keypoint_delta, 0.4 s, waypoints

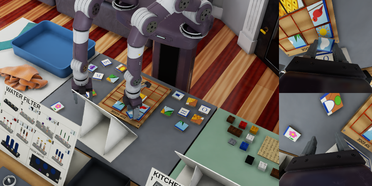R -239 1331 1305, 1 100 0, 99 -1 16, 62. L 4 1328 1223, 1 100 0, 47 -1 -89, 50. Base. Camera 1389, 2 70 71, 100 -3 0

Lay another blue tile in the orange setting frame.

R414506500508499472487501529 L428506576453501500547499504 B500500500
